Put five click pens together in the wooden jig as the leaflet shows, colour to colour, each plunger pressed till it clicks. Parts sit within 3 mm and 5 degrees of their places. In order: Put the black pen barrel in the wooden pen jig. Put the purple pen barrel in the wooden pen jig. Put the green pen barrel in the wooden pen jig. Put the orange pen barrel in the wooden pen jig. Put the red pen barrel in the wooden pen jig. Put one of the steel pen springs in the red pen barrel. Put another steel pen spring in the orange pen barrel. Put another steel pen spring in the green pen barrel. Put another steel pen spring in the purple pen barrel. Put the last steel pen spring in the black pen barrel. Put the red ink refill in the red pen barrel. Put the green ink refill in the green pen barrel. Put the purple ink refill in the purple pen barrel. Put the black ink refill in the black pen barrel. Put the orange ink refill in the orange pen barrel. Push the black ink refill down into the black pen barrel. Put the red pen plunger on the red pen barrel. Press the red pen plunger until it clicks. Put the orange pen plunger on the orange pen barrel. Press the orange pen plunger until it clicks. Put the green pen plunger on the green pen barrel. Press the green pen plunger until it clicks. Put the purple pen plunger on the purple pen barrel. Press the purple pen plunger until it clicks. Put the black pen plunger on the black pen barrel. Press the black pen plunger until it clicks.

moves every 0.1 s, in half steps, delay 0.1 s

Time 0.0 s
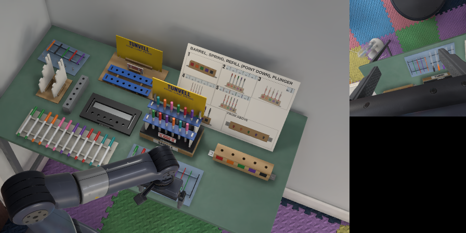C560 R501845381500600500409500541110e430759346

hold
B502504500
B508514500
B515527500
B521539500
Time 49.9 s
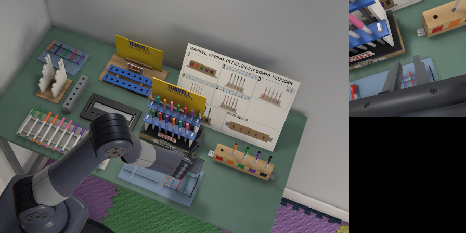C560 R522901441521587546591500459024e464780400

R385522508462496519500
R386522505462498519500
R386522505461500517500
R390520505465500515500
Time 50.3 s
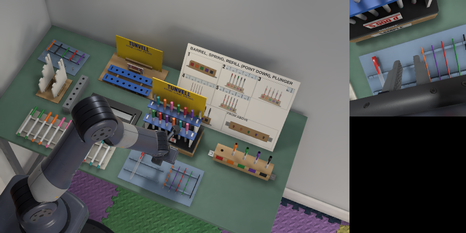C560 R498906442508598519592500462024e455777410

R411514504471500513500
R443508500479500508500
R473504498
R490502499
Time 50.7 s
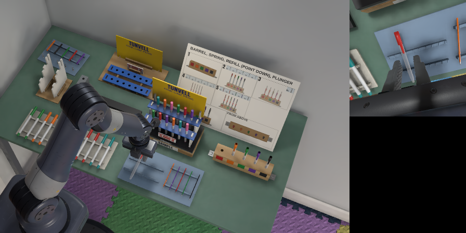C560 R482909443501600500592499462024e450777416

R499500498
hold
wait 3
R500500500
hold
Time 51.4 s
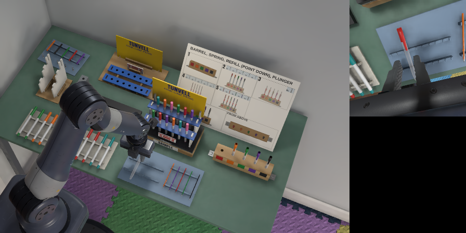C560 R481909443500600500592500462024e450777416

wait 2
R506514513500500500497
R511528526
R512538528
R509542523
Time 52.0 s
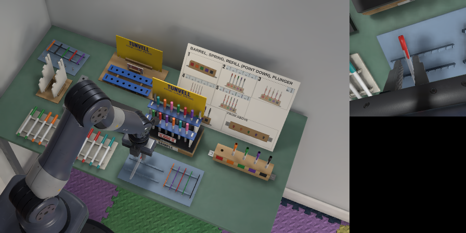C560 R483915447500600500592500462021e454782421

R506538513
R500530504
R500518500
R499508498
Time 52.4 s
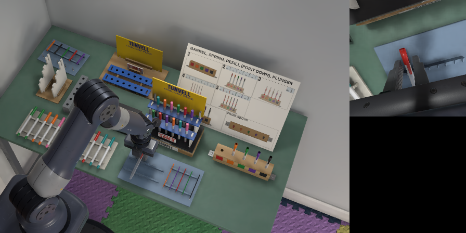C560 R484921449500600500592500462021e457787425

hold
hold
R499500498500500500479
hold
hold
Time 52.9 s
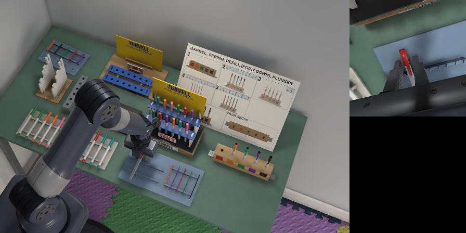C560 R484921449500600500592500462014e457787425

hold
hold
hold
R501484497
R503464498
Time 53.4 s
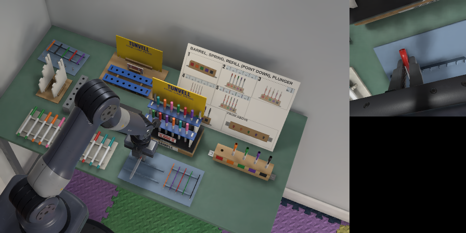C560 R484921449500600500592500462009e457786424

R515444498510494496500
R534436498521490492500
R568438496533496489500
R597446494541504486500
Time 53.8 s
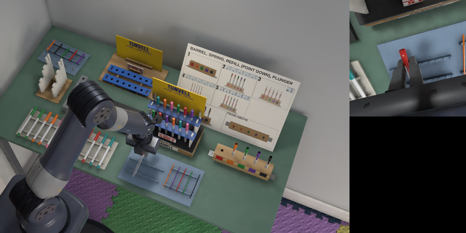C560 R489909449504599511594500466009e454778414

R611452493542508484500
R608454492541510482500
R596460492534510483500
R578468494528508485500
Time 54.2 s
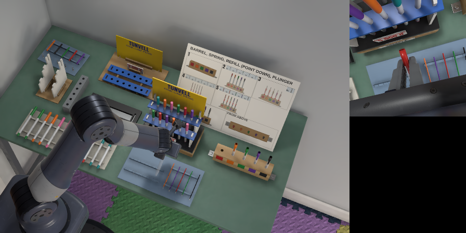C560 R512899447517590539591501460009e460777403

R582466496533508484500
R597460494540510480500
R605456494545512477500
R601456496547512473500
